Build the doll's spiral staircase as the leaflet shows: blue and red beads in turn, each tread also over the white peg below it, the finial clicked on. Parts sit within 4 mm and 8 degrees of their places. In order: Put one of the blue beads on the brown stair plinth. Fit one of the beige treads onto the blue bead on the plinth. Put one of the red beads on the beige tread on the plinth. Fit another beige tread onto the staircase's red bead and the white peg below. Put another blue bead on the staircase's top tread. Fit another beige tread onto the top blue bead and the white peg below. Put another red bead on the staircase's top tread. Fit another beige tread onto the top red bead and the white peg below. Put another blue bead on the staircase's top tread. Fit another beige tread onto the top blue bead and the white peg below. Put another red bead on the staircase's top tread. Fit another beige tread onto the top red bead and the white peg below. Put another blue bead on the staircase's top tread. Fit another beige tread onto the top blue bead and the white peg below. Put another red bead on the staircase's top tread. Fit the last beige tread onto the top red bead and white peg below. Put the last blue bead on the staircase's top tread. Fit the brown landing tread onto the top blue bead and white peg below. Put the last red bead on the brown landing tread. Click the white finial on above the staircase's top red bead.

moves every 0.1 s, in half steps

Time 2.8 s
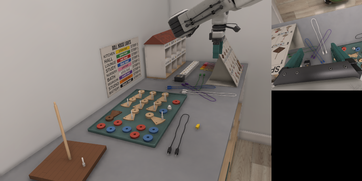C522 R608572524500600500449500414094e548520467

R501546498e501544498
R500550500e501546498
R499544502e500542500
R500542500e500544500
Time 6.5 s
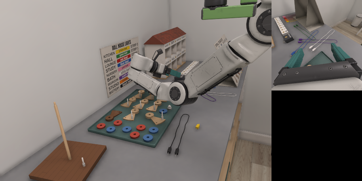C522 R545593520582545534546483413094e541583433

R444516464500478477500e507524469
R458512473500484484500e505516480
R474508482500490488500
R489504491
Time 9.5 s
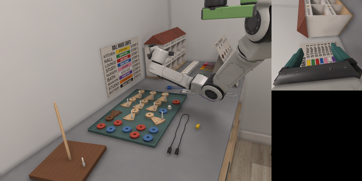C522 R521570568489516598517598486094e582587452

R459508478497460547500e568502503
R461514468492460542500e566502502
R462520459488462535500e563500500
R465524453487464530500e557498499
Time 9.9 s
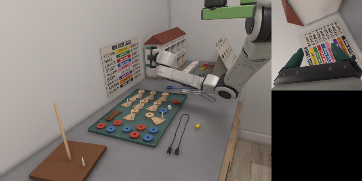C522 R511573562455510589486597482094e596588453

R467528450488466523500e552496498
R468530448490468517500e547494500
R471532450489470510500e543492502
R478532452491474507500e537490504
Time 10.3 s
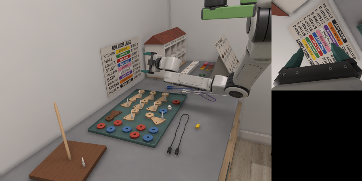C522 R505579551434509575479593470094e605587452

R481530454493476503500e533490503
R484528460495480501500e527490502
R487524467496484500500e521492503
R492522474497488498500
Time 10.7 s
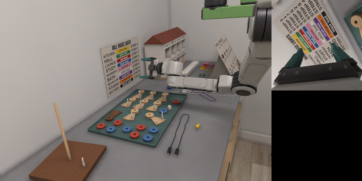C522 R502585543424511564482591463094e611586452

R493516480497490498500
R498508487498494499500
hold
hold
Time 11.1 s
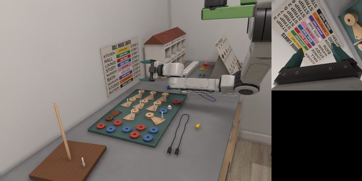C522 R501588540421513560484591461094e613585453

R500500500
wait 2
R497496498502498501500
R489486491507494500500
R479472481515488498500
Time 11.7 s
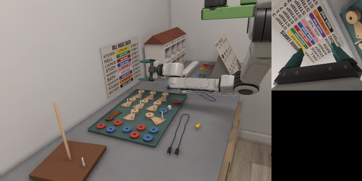C522 R499586538419510558486592464094e613585453

R467456466525480497500
R455444450534472494500
R447434433544466493500
R442426417552458494500
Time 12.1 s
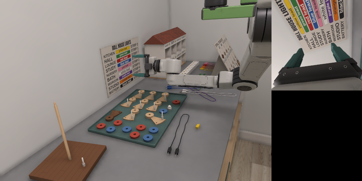C522 R489573526409500541495599489094e613582456

R441424395561452495500
R445426377568448496500
R451436356572444496500
R461448342578440498500
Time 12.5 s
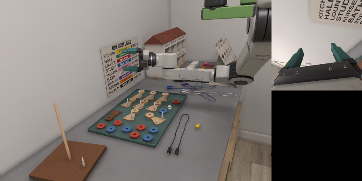C522 R478559498400493500494592538094e611577461

R478462333583434498500
R496478330583432501500
R515496334582428503500
R532514345580426503500e478464529
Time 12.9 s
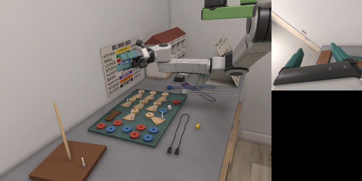C522 R478556463413508451463556575094e608568468

R548528361576426506500e476466525
R562538381571426505500e477464526
R570544402565428504500e477462526
R574546427559430503500e477462523
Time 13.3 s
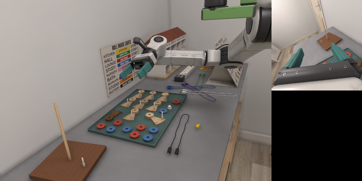C522 R491564439446538425424516563094e604561474

R576542447552434503500e476464521
R573538467546440502500e480468518
R566534479539446497500e479470515
R557526490532454498500e480472514
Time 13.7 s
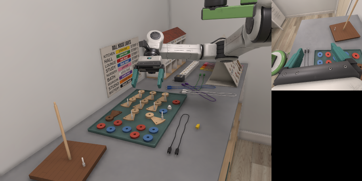C522 R506572432479563425404501528094e600555477

R548520498524462498500e485478510
R536514503518470497500e489486507
R524508503513480498500e490488506
R512504500505490499500e493492503
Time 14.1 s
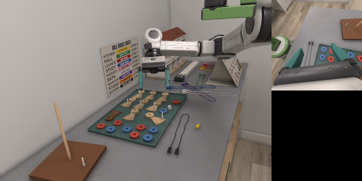C522 R512575433492571430401499510094e598551479

R504500500e497496501
R500500500501500498500e497500501
hold
hold
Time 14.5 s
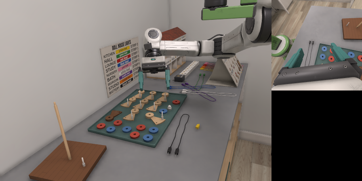C522 R513575433494572431400500509094e597551479

R492520493500500500460
R484546484500500500460
R473572475500500500460
R467590469500500500460
